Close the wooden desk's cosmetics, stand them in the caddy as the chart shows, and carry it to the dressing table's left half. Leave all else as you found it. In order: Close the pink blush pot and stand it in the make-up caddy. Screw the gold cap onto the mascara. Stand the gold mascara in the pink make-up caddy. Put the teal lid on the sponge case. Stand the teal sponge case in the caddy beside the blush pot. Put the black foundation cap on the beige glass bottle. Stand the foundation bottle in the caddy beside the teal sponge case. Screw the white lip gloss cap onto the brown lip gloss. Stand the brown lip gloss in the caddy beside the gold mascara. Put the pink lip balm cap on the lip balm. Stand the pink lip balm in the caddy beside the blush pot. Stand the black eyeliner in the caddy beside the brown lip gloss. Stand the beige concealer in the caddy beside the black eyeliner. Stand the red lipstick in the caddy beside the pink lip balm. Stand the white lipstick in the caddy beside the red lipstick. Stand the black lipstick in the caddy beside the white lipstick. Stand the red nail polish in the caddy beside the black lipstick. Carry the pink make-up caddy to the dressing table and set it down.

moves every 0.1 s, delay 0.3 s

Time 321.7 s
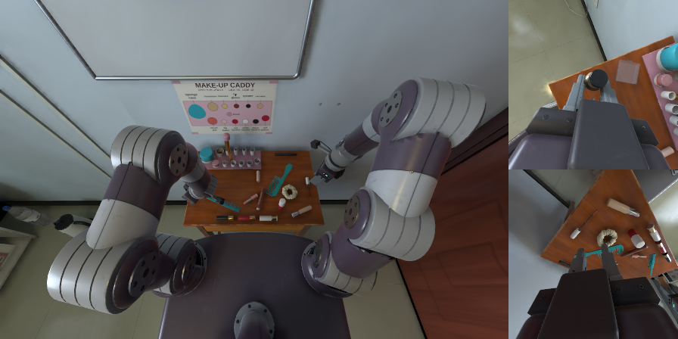C557 R560658346483598511443499418031e559543304 L437672339459586529559501581032e457557299 E500557

L514488543500534493500
L511488541502534494500
L509488540504534495500
L508489538505535496500
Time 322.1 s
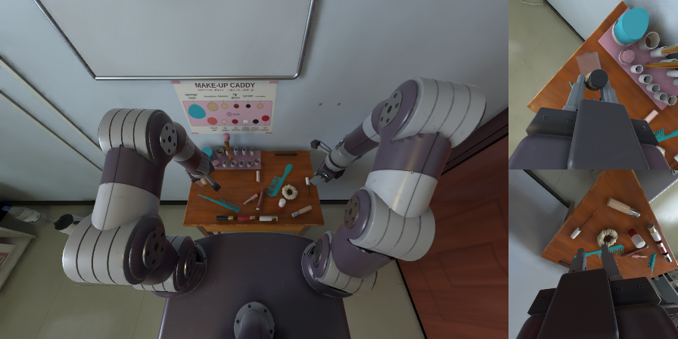C557 R560658346483598511443499418031e559543304 L445669359487592537589494545032e452554306 E500557

Re500500501 L506490535506536498500e486517510
L506492534508536499500
L506494533510536499500
L507496533511536499500
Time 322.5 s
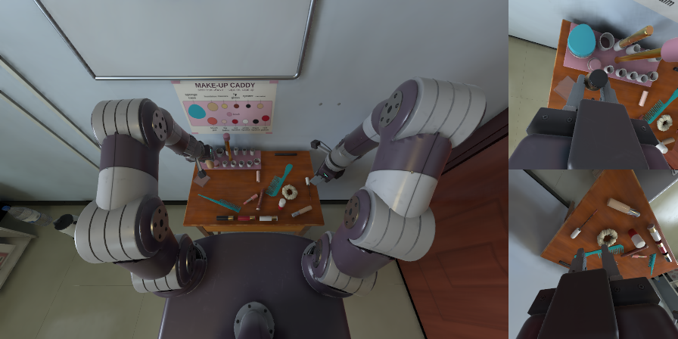C557 R560658345483598511443499418031e559543304 L449665376514590541599487494032e445558312 E500557

L508500532512536501500
L510504529512535501500
L508510520510525501500
L504514511506513500500
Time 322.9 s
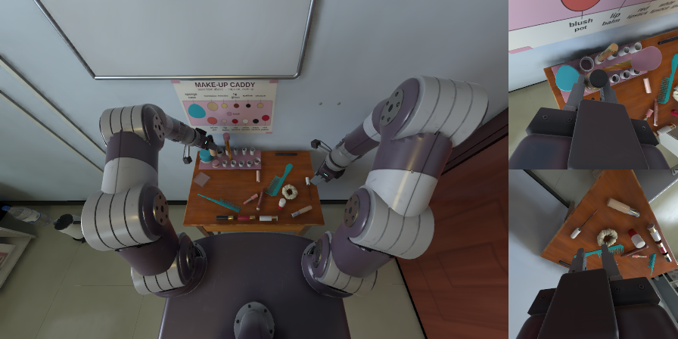C557 R560658345483598511443499418031e559542304 L452663391538584539581490442032e440568320 E500557

L502510504503505500500
hold
hold
hold
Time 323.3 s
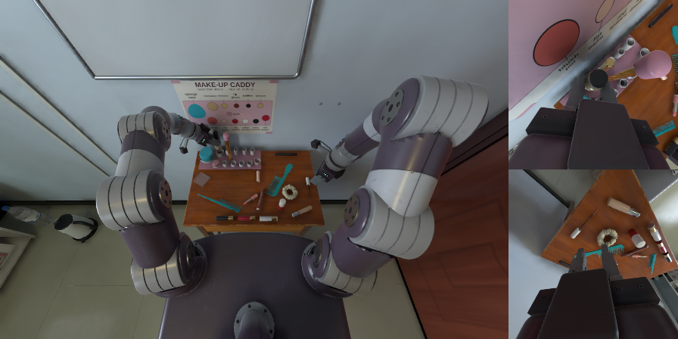C557 R560658345483598511443499418031e559542304 L454668399549580534559499419032e438578326 E500557

hold
hold
hold
L500504497
L500510495
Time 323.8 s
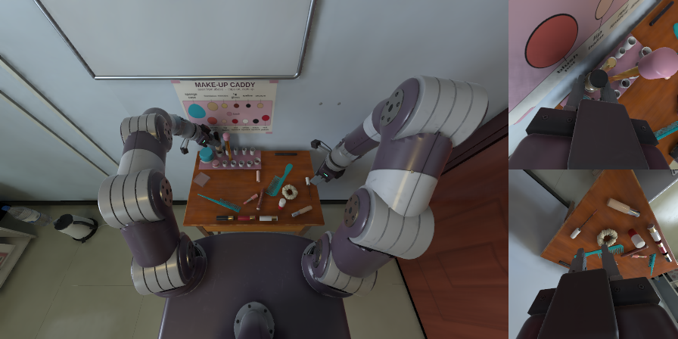C557 R560658345483598511443499418031e559542304 L454668399549580535559500419032e438578326 E500557

L500511496
L500508498
L500506499
L500505499
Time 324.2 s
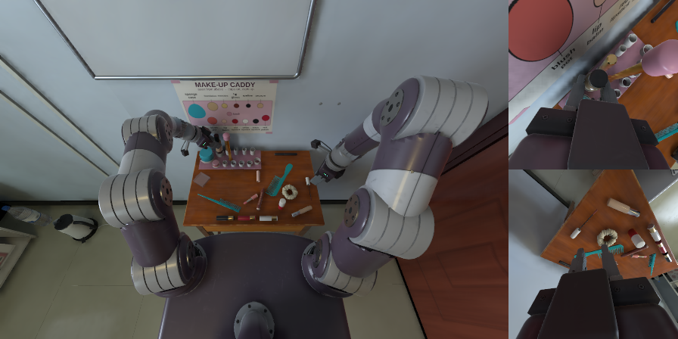C557 R560658345483598511443499418031e559542304 L455672398549580535559499419032e438580327 E500557

hold
hold
hold
hold
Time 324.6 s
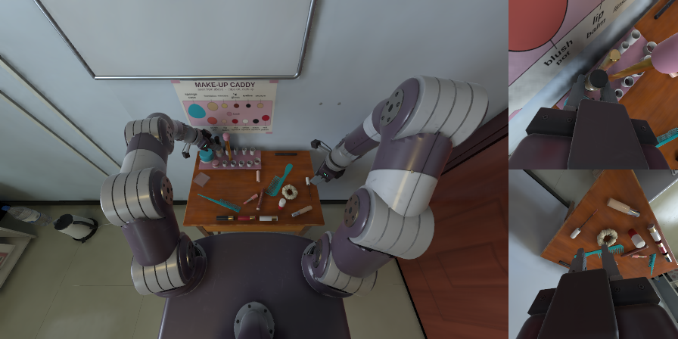C557 R560658345483598511443499418031e559542304 L455674398549580535559499419032e438581327 E500557

L500506499
L500513499
L500513499
L500509499500500500510
L500503499500500500508
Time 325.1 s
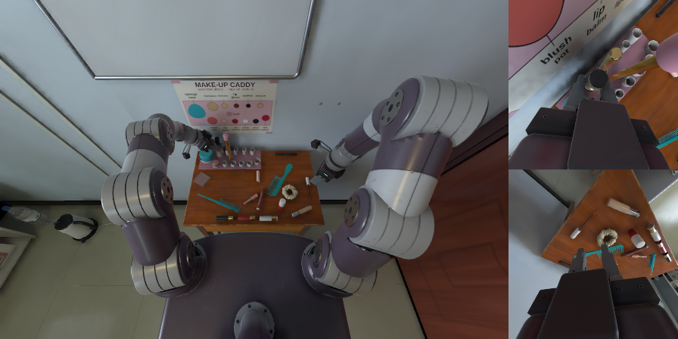C557 R560658345483598511443499418031e559542304 L455677398549580535559499419032e438584328 E500557

hold
hold
hold
hold
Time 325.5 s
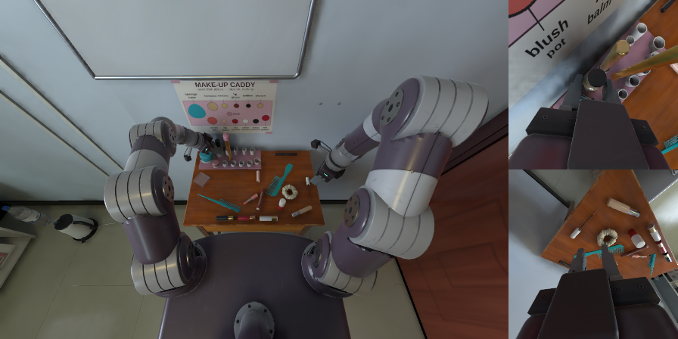C557 R560658345483598511443499418031e559542304 L455680398549580535559499419040e438585329 E500557

R500506503501482498500 L494486494
R501513507502465496503 L491475486501502501500
R501515509503460496500 L500478471502509505500
R501515509503459496500 L511486457503515509500
R502515509503459496500 L517490450504519511500
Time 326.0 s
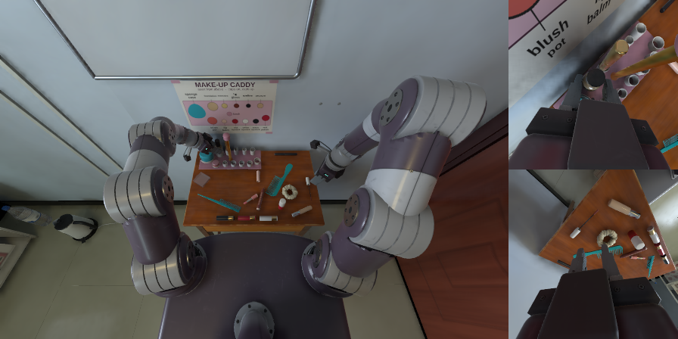C557 R560660347483598509459501409031e560545307 L453676396549580535558500419040e437580326 E500557

R502514509503459496503 L520493448504521512500
R501514510503459496500 L522495448505524513500
R501515510503460496500 L524498448506528514500
R502515510503460496500 L527501450506532516500
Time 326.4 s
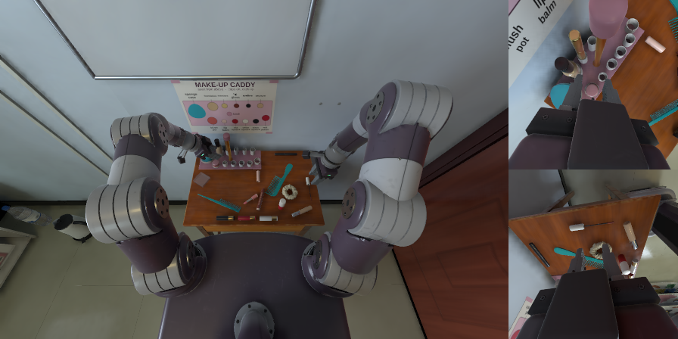C557 R560667351486599503520505402037e560551315 L458670379545585529538511408040e442568315 E500557

R502515510503459496500 L529504454507535517500
R502515510503459495500 L530507459508537517500
R502514510503460495503 L530509464508538516500
R501514511503460496500e498507506 L529510469508539516500e525494497
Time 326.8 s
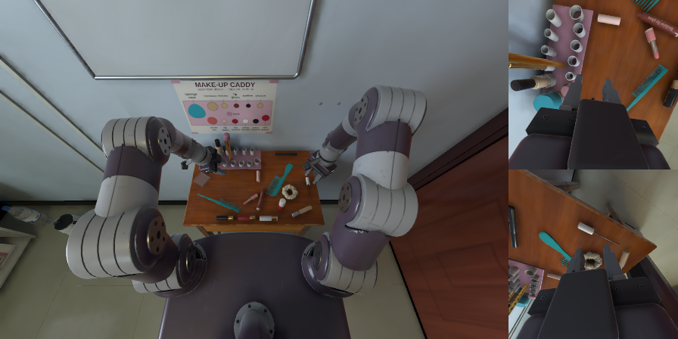C557 R561673356492600499574506433037e558558322 L469670358535591520493524403040e452560304 E500557

R501513510502462496500e497514510 L529511472508539516500e526496500
R501508506501476497500e498508507 L529512475509539515500
R500503501501492499500 L529512476509539514500
L529511475509539513500
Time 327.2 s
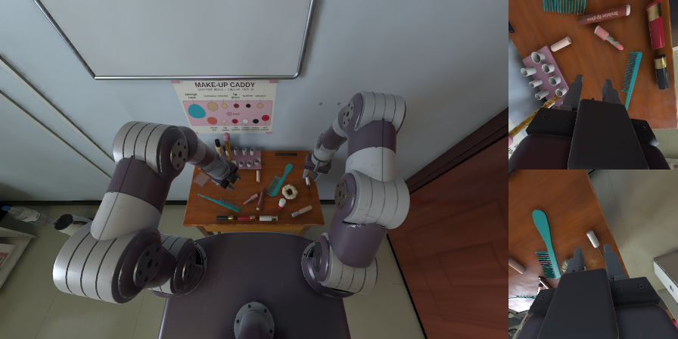C557 R562681361499600500599501488040e557564326 L481675344521596516436526428040e463558301 E500557

L529510474509539513500
L529508472509539513500e542500496
Re500501498 L528506472508537512500e537504486
L516503480505523507500
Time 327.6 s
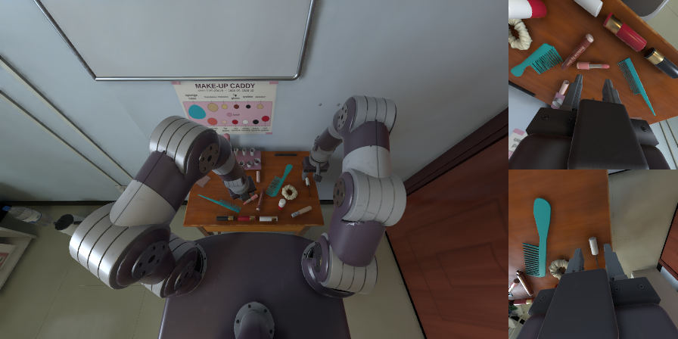C557 R562683362500600501600500502040e556566327 L492680335511598519405516473040e474558302 E500557

L505500492502508502500
hold
L499499501
hold
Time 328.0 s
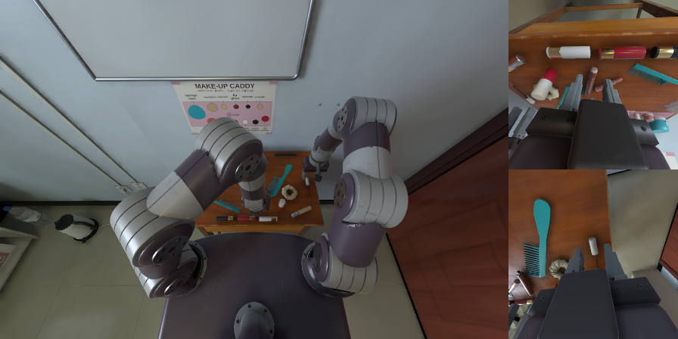C557 R562683362500600501600500502040e556566327 L503683324506596526403499524040e489559300 E500557

hold
hold
hold
hold
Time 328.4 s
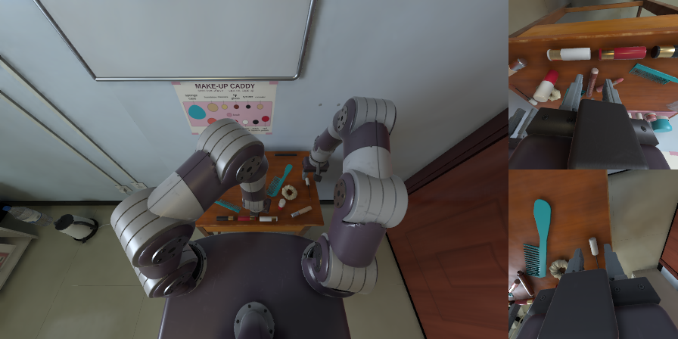C557 R562683362500600501600500501040e556566326 L503683324506596526403500524040e490559300 E500557

hold
hold
R499499500
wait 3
R499506501 L499507501
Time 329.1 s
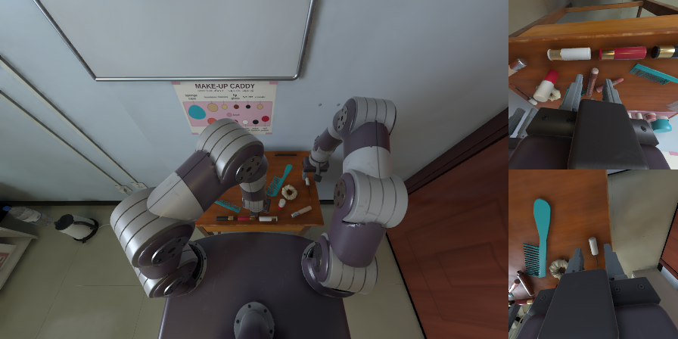C557 R562683362500600501600500501040e556566327 L503683324506596526403500524040e489559300 E500557

R499513502499500500500 L498515503
R499515501 L499516504
R499514500 L500514503
R499510498 L500511501
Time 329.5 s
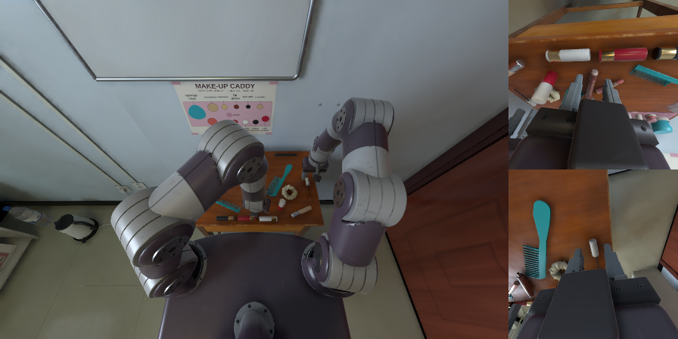C557 R562686363500600500600500501040e556569329 L503687325506597525403500524040e490562301 E500557

R500507499 L500507501
R500505499 L500505501
R499505499 L500505501
R499503499
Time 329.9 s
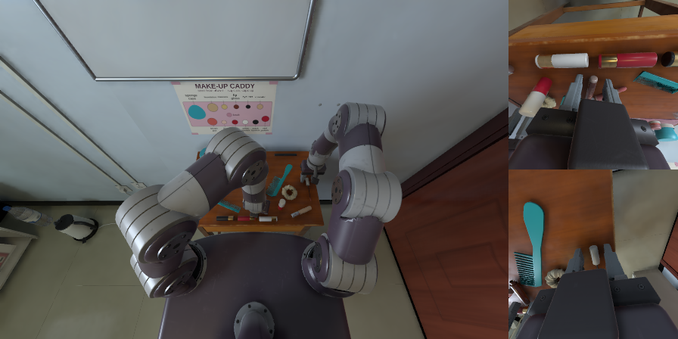C557 R562691363500600500600500501040e556573330 L503692327506596526403500524040e491567303 E500557

hold
hold
R499501500500500500460 L499501500500500499460
hold
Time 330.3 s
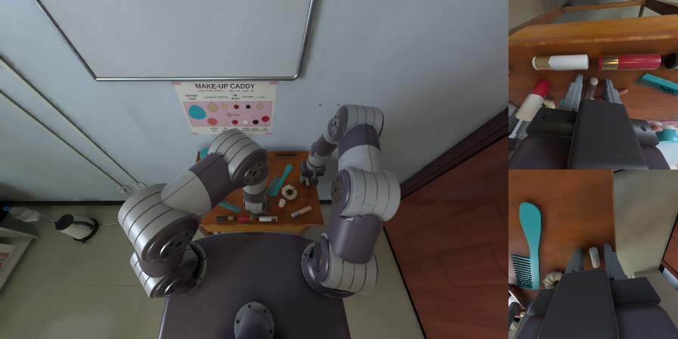C557 R562693363500600500600500501040e557574331 L503693327506597526403500524040e491569304 E500557

hold
R500501499
hold
hold
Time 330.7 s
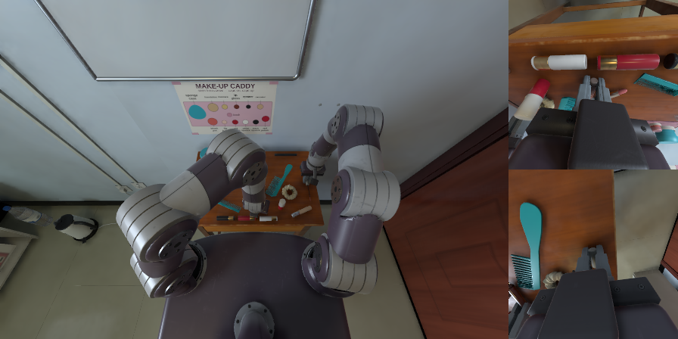C557 R562693363500600500600500501013e557574331 L503693327506596525403500524014e491569304 E500557

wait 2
R500487499 L501487500
R497472500500501502500 L500473501499501500500
R483464504503506508500 L494463507495503499500
R469463507506511514500 L488460514490506497500
R460463510507514518500 L485458520489508494500
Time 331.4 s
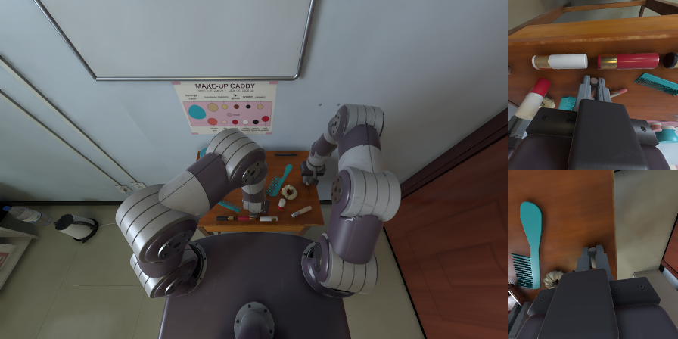C557 R562691363500600500600500501013e556572330 L503691327507596525403500524014e490567303 E500557

R457462512508515520500 L485458522491510490500e459476499
R457461512508515521500e495480482 L486456522494511486500e458482493
R457461512509515521500e498489493 L488455523498512483500e461488489
R458460513509516521500 L488454524503514481500
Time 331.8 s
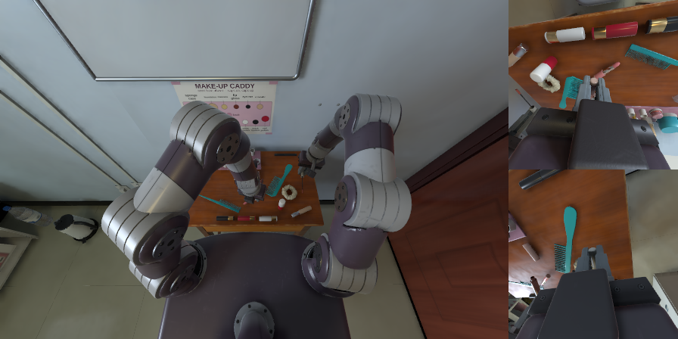C557 R550675366483598509598518488013e555561323 L499674333513598513405509531014e478552304 E500557

R458460513509516520500 L489457523506513481500
R458460513509515520500 L493472515505508488500
R462463512508514520500
R478476507505509513500 L501498501501501499500
